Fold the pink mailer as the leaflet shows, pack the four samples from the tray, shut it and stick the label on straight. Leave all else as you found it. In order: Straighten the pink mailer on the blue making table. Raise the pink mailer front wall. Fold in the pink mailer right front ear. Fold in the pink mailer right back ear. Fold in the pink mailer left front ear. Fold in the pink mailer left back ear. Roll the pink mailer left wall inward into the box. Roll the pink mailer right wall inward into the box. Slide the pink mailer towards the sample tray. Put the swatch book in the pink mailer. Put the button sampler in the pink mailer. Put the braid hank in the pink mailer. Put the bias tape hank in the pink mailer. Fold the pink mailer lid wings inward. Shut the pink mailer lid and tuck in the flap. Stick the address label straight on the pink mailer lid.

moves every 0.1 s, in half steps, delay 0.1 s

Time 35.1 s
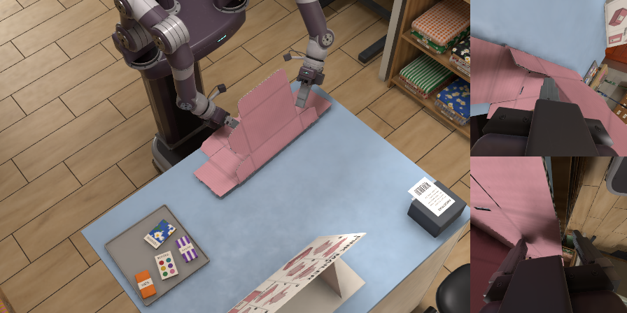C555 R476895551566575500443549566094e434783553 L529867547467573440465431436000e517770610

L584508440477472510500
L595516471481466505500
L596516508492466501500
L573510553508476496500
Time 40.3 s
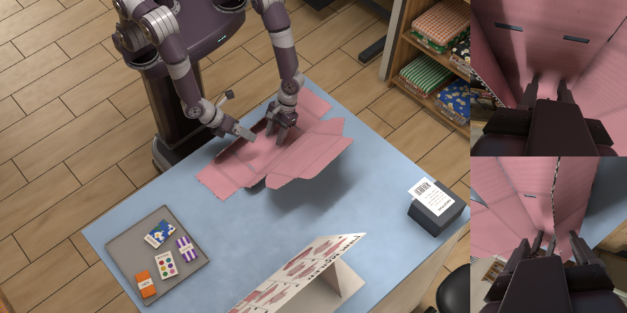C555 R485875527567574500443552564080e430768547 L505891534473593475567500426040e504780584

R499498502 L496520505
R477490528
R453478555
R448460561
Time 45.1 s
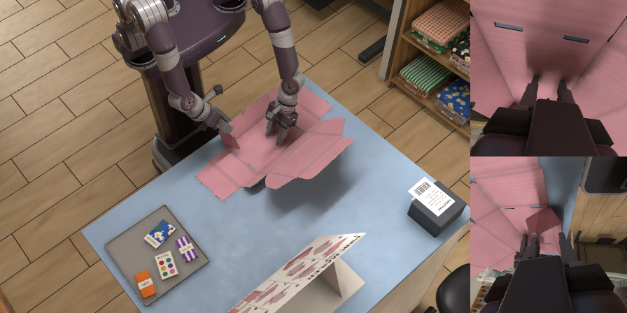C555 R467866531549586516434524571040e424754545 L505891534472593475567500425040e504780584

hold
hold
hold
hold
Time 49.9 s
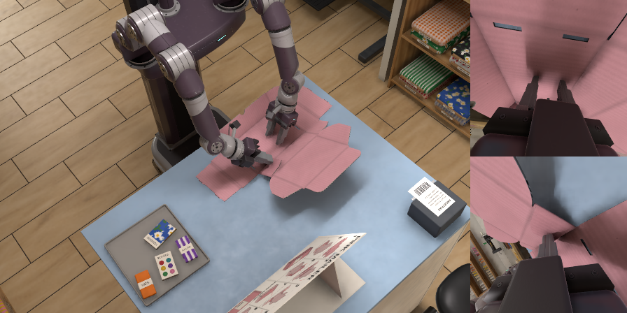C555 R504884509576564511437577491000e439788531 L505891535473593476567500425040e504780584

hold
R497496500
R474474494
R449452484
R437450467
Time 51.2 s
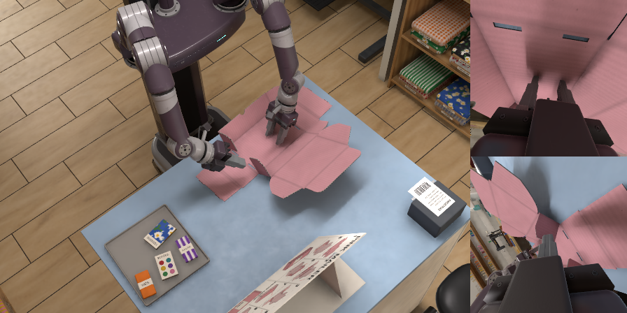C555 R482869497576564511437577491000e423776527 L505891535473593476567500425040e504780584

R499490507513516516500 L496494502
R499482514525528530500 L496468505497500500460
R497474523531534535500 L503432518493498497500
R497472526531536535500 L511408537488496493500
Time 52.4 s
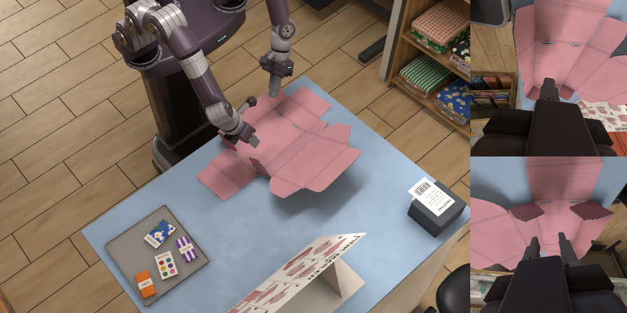C555 R490862516533592521425512565040e439760541 L505864562483588455568477430000e495753617

R540570545509510508500 L488522588491502495500e506504541
R529588531504504501500e522534498 L494544577492500494500e522522520
R516592518e521530493 L498568563494500495500e542546503
R508584509e518530491 L504580549e556564488
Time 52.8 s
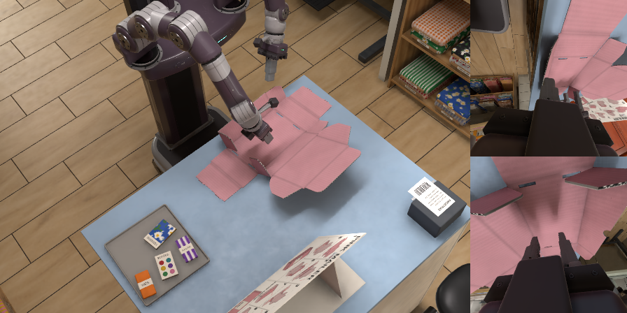C555 R500876527526593526430500571040e450771542 L503869581486584447566468432000e495755627

R502560504 L516572518500500497500e550562479
R500532500 L524552489
R496518499 L514526486
R496514499 L504506495
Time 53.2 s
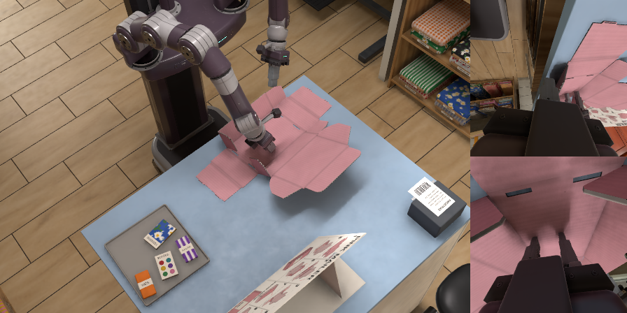C555 R501889528526593527430499571040e454780539 L506884586487583446566466432000e506767623

R496516502 L500500500
hold
hold
hold
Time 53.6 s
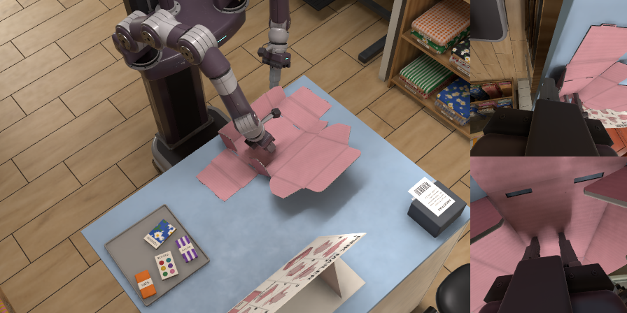C555 R501889528527593526430501571040e454781539 L507885585488583446566466433000e506768622

L501496493498500499540
L501496486498500499540
L506494479500500500540
L512492476499498502536
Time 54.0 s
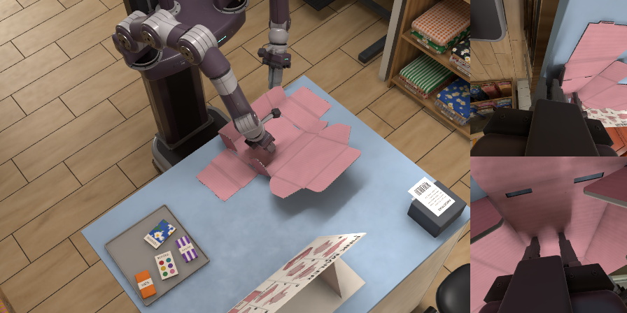C555 R501889528527593526430501571040e454780539 L507885584488583446565465433028e506768622

L511490470
L506488464500500500500
L496490461
L484492459
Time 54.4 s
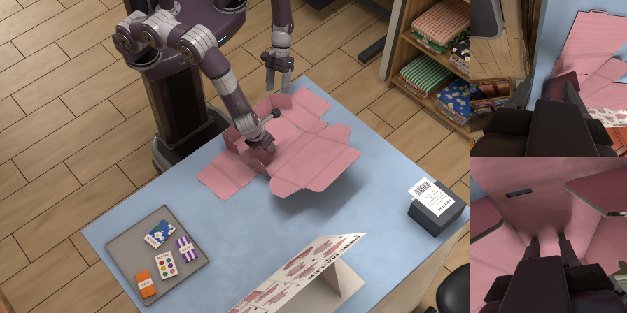C555 R501889528527593526430501571040e454780539 L509883578488583446566466433064e506767619

L474494462
L466496462499500502490
L466498465500500503500
L471498469503502505470
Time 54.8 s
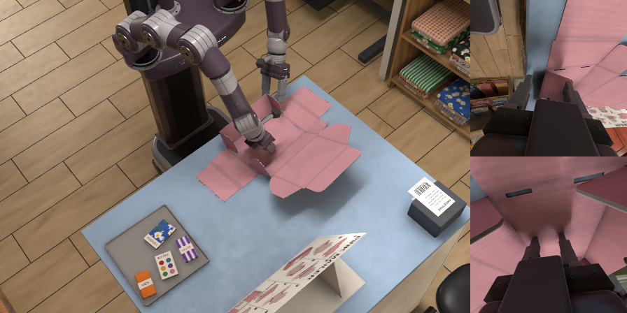C555 R501889528527593526430501571040e454780539 L504882569488583446566466433064e501767614

L477498471508502509500
L483500476513500513460
L488500486514500514460
L493500489514500514475
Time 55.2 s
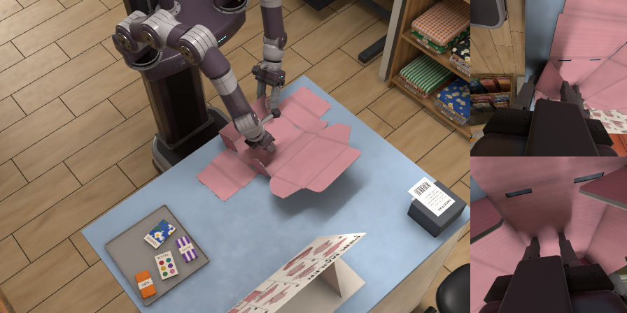C555 R501889528527593526430501571040e454780539 L499882563482586451568475431037e499766608

L496500492513500513500
L498500496510500510500
L498500499505500507500
hold
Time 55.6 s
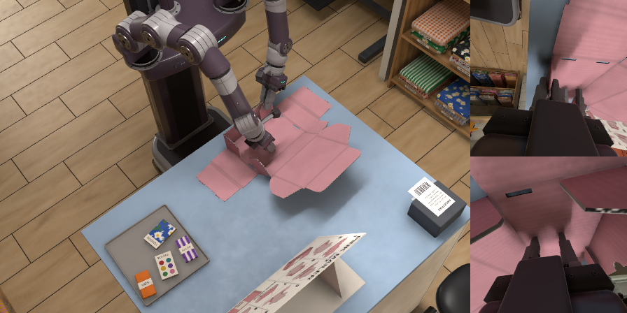C555 R501889528527593526430501571040e454780539 L498882562474588460570488429012e503765602

hold
L501498498500500500528
L503496500497500497500
L506488502495500493500
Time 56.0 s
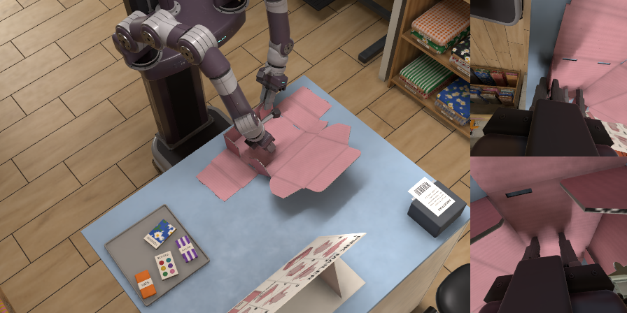C555 R501889528527593526430501571040e454780539 L498882562473588460570489429015e503765602

L509464515490500490500
L514442527489500488500
L523436532490500490500
L529442528495502493500
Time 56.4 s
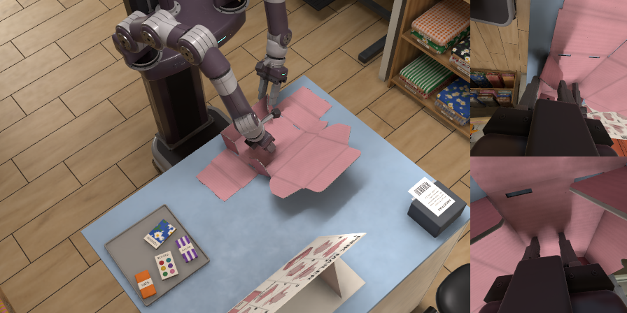C555 R501889528527593526430500571040e454780539 L501875565479586454569480431040e500759610

L520464516497502497500
hold
L500500500
hold
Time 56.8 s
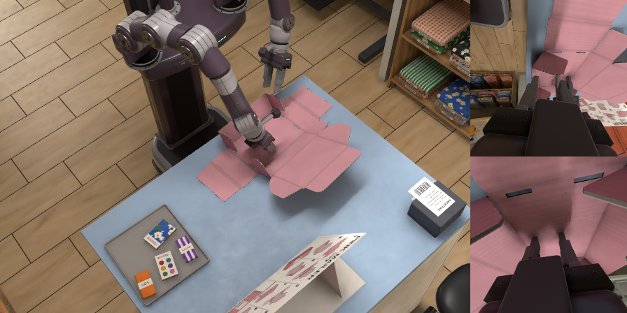C555 R501889528527593526430501571040e454780539 L505867569482585451568475431040e499753616

hold
hold
L544498497490502497460
L587496493481502495500
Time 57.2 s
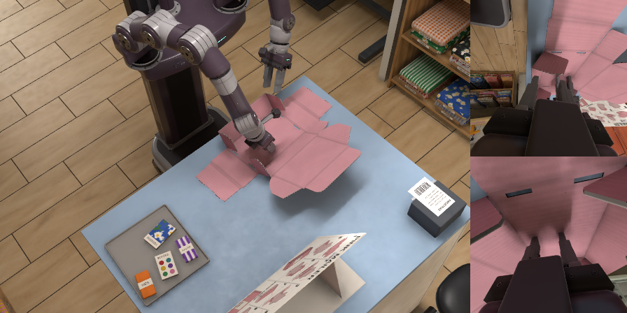C555 R501889528527593526430501571040e454780539 L505867569481585451568475431040e499753616

L603498493477504494500
L602500492476506491500
L584508488479516481500
L565518483480524471500
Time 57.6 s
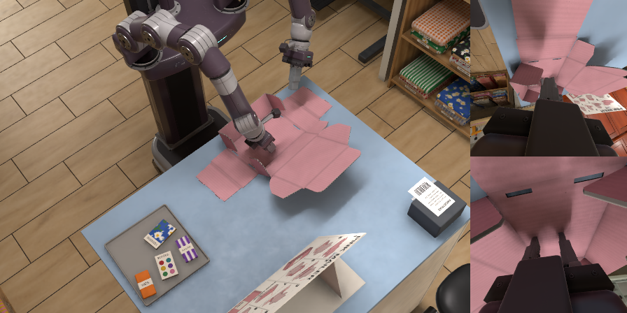C555 R501889528527593526430501571040e454780539 L525867567483577439564462434000e512759620

L555524480482530465500
L552526480483532463500
L551526482483532463500
L551526482482534462500
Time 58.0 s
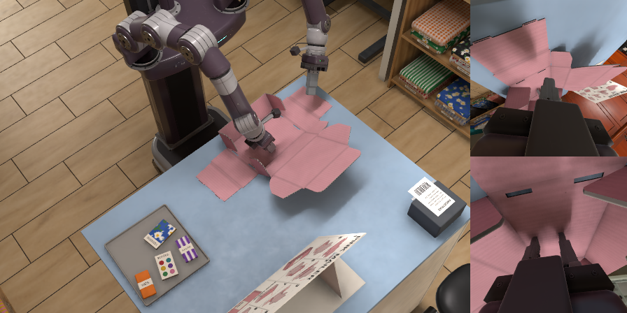C555 R501889528527593526430501571040e454780539 L538872564486572432538440429000e520769620

L549526480483534463500
L549528478483532463500
L543532473487526469500
L536538468490518477500
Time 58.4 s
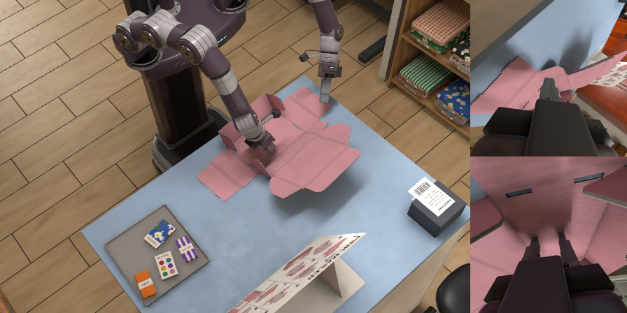C555 R501889528527593526430501571040e454780539 L549878559486566426502426433000e527780619

L528542459494508488500
L521544455
L511530470
hold
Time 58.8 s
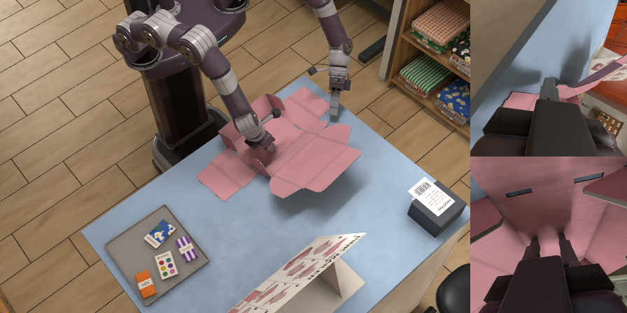C555 R501889528527593526430501571040e454780539 L556887551486564425488423437000e531793614

hold
hold
L480502477
L462502461
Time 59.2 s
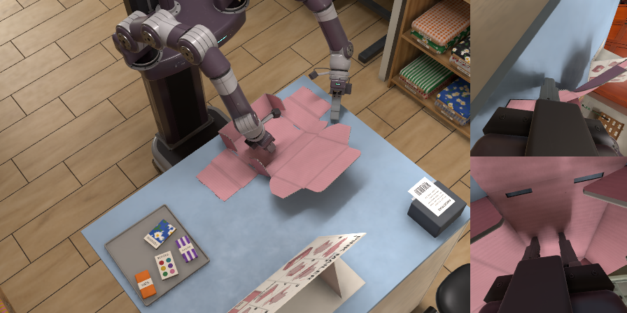C555 R501889528527593526430501571040e454780539 L557889550486564425488423437000e531794614

L458486482
L460466511
Re505514497 L451464520e481452508
L447466514
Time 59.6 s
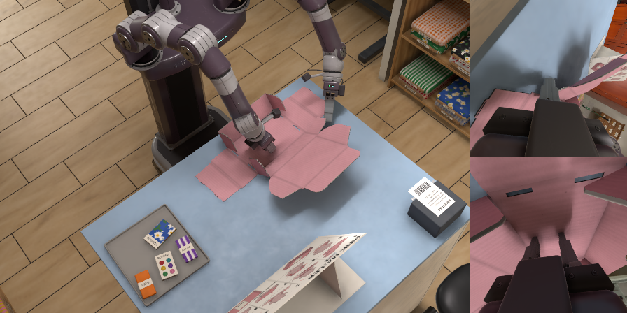C555 R501889528527593526430500572040e454780539 L550885548487564425489423437000e527789612

L443472500
L442480486
L442486476
L441490471499502502500
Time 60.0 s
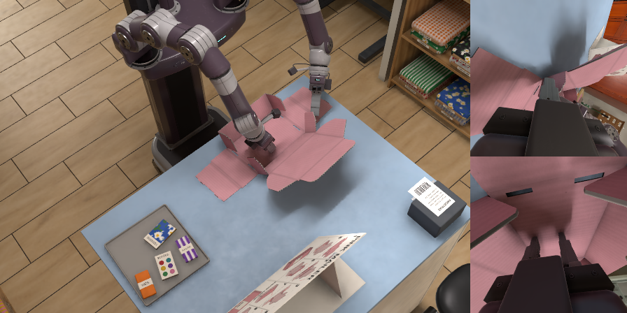C555 R501889528527593526430501572040e454780539 L538879548487564425488424437000e520781611

L449498467
L459504465
L468510464
L473516463
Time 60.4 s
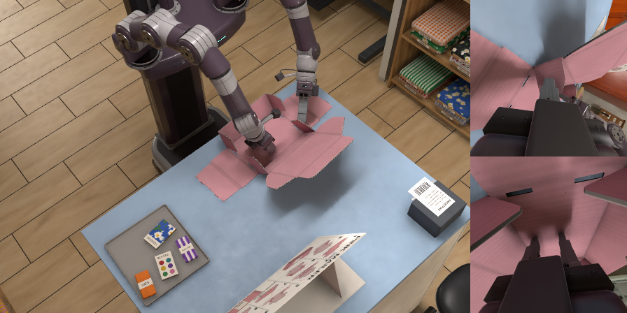C555 R501889528527593526430501572040e454780539 L527879541487564425488423437000e513780607

L483522463
L492524465
L497524472
L501520480
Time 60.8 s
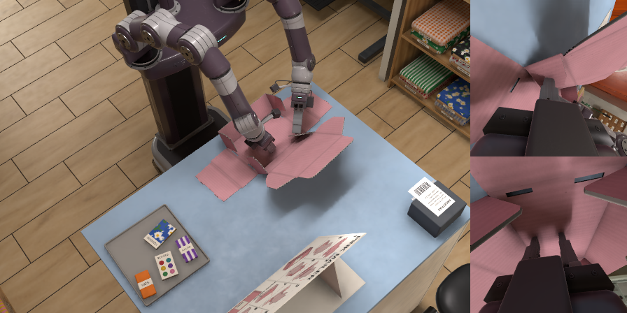C555 R501889528527593526430501572040e454780539 L523884533486564425488423437000e511785601

L502512488
hold
hold
hold
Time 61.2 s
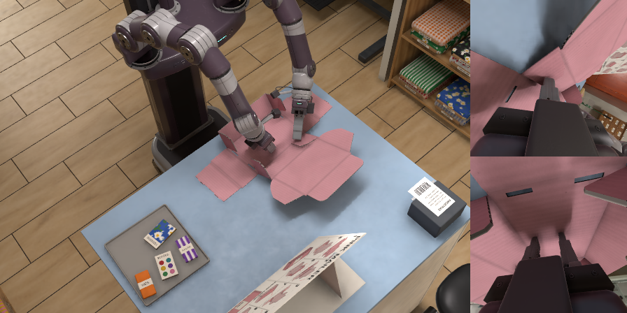C555 R501889528527593526430501572040e454780539 L524886530486564424488423437000e512788599

hold
L502496504
L509474528
L517452552
L535450562
